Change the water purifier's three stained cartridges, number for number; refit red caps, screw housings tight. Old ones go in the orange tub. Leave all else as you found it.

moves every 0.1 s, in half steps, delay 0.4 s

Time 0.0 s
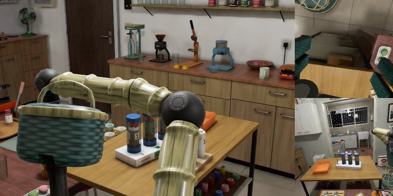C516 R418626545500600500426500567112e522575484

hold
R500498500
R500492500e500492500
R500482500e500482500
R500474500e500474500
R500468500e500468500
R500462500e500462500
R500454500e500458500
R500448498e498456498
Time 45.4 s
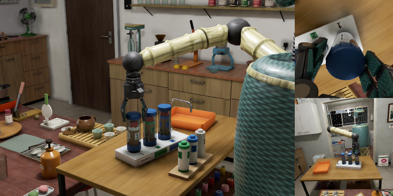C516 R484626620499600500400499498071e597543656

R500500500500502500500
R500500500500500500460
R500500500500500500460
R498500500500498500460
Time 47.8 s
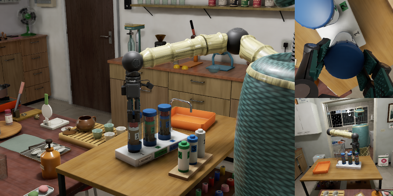C516 R484625620500600500500500400060e597554659

hold
R500480500
R500460500
R500432500
R500412498
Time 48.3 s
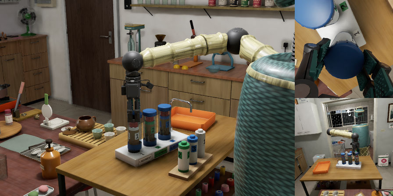C516 R484625620500600500500500400060e597554659

R500398498
R498390498500502500500
R496394499500512500500
R490408498500528500500
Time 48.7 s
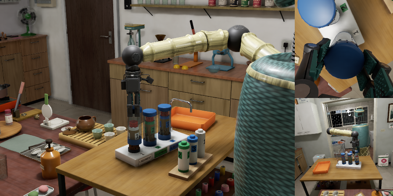C516 R484617621500600500500500400060e598550658

R466446497500560500500
R438484494500590500500
R414522491500602498500
R404546489502604498500
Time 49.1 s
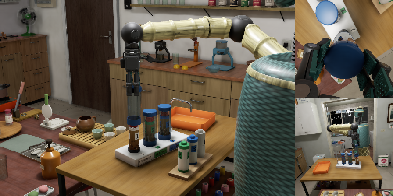C516 R484594620500600500496500400060e599539655

R411564489502604500500
R420574491502604502500
R434584495502604502500
R446596496502606502500
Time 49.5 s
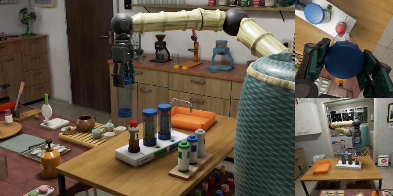C516 R472589619500600499440500420060e589532647

R460604496502604500500
R472604497502604500500
R484602497502604502500
R494596499502598502500
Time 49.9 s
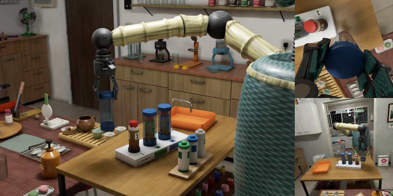C516 R454604618501600499401501487060e572535639

R500570500500562500500
R500540500500522500500
R502524498
R502516498
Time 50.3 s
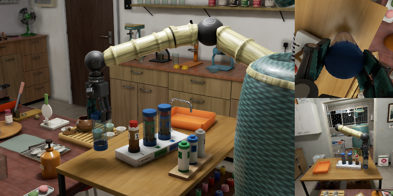C516 R447627617500600500421500561060e563541634

hold
hold
hold
R500500500500500500500
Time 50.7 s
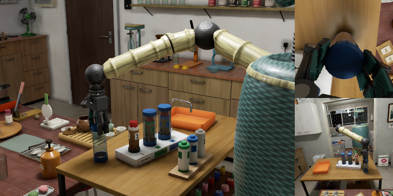C516 R447637617500600500441500581060e560544634

hold
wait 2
R500500500500500500518
hold
hold
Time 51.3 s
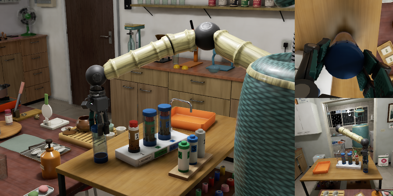C516 R447638617500600500441500581060e561545634

hold
R498498498
R498482498
R500462500500500500494
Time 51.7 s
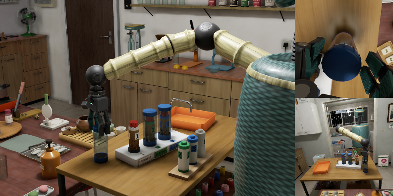C516 R447639617500600500441500581079e561545635

R502440500500508500500
R506426501500522500500
R521432508500548500500
R542450514500574500500
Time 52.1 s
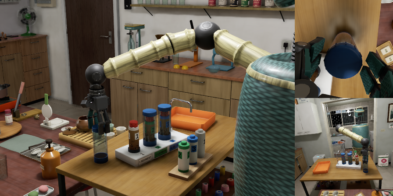C516 R447637617500600500441500581078e561544634

R557466521500590498500e549434501
R562476524500592498500e549436499
R564484525500592500500e553440500
R566490525500592500500e551442498
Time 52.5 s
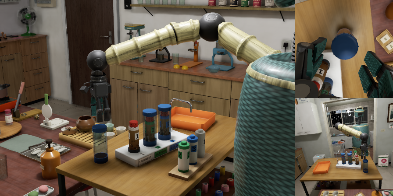C516 R450622618499600500465500594072e565536633

R566492525500592498500
R565494523498592498500
R565496523498590500500
R566496525500592500500
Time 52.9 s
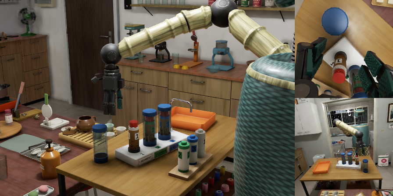C516 R464618623499600500533500594072e576522634

R567496523500590498500e536442470
R567496523500590498500
R564496525500592498500
R564496525500592498500
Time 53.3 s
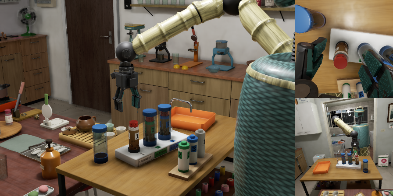C516 R478617629499600500586501550072e587510632

R555496521500592498500
R540496514500588498500
R521498506500560498500
R506498501500522500500
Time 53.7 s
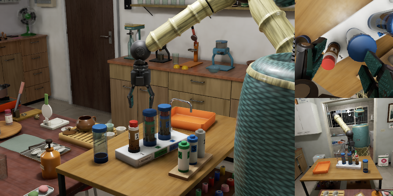C516 R493616634499600500598501483072e595498626

R500500502500504500500
hold
R500502498
R498514498500516500500e493506505
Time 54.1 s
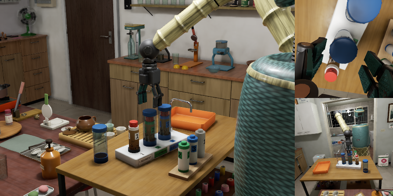C516 R501616637500600500576500435072e597489618

R500530500500536498500e492518519
R500546502500546498500e487526524
R500556502500548500500e476520508
R500544500500536500500
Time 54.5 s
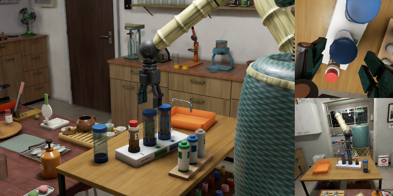C516 R501616637500600500575500434072e597489617

R498526498500524500460
R498512498502512500460
R502504500500504500460
hold
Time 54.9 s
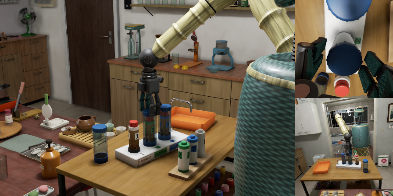C516 R501627638500600500549500413072e594493620

hold
R498500500502500500460
R498500502502500500490
R498500502502500502490
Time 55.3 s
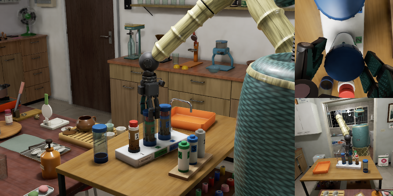C516 R501629637500600500542500409069e591494619

R498500502502500502490
hold
hold
hold
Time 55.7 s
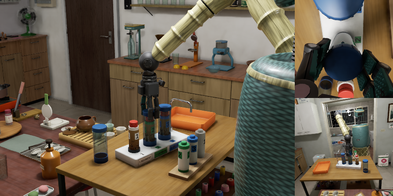C516 R501629637501600499542499409060e591494619

hold
R498500502502454500500
R498500502502408500500
R500500502500390502500
R500502500498390502500
R500502500498390502500
R500502498498392502500e532544553
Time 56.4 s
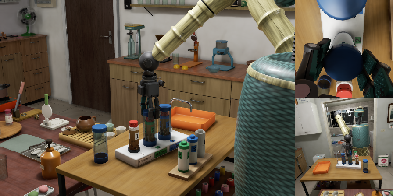C516 R501629637500600499545499411060e592495622

R502502498498392502500
R502502498500390502500
R504502499498390502500
R504502499498390502500
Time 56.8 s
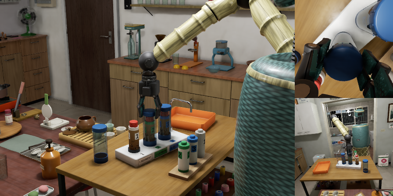C516 R500628637501600500598500481060e601505635

R504502499498390500500
R506502499498392500500
R506502499498392500500
R508502500498390500500
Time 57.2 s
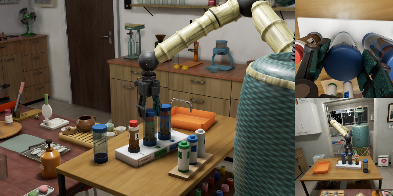C516 R500628637500600501581499559060e606514644

R508502500498392500500
R508502502498394498500
R508502502498398498500
R508502502498398498500
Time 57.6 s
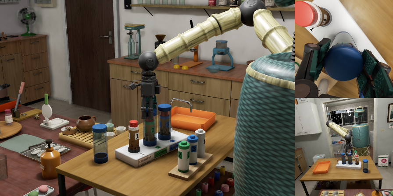C516 R500628637500600501512499599060e610524652

R507502503498396498500
R507502503498396498500
R507502503498396498500
R507502503500396498500
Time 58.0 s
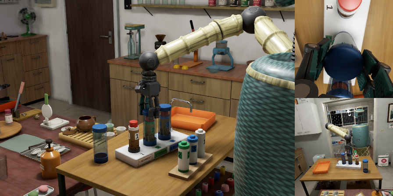C516 R500628637499600501437499578060e613532657

R506502503500396498500
R506502503500396498500
R506502503500396498500
R506502503500396498500
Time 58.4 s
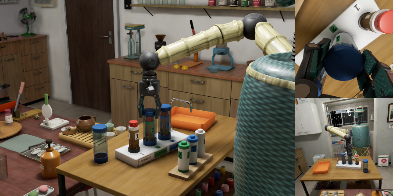C516 R500628637499600500402499521060e615539660

R506502503500396498500
R506502501500398500500
R506502501500412500500
R504502501500452500500
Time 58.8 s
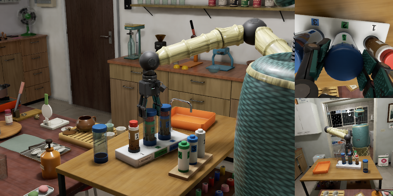C516 R501628637499600500422499437060e616545662

hold
hold
R500500500
hold
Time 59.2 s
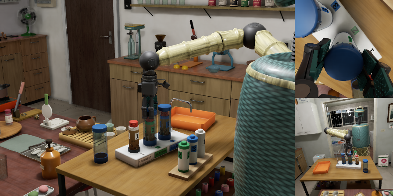C516 R501628637500600500484500401060e617549664

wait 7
R500500500500500500511
hold
hold
hold
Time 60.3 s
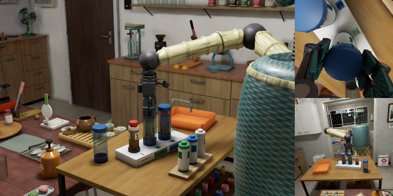C516 R501628637500600500490500401060e617550664

R500500498500518500500
R502500498500558498500
R502500498500590498500
R500500500502600500500
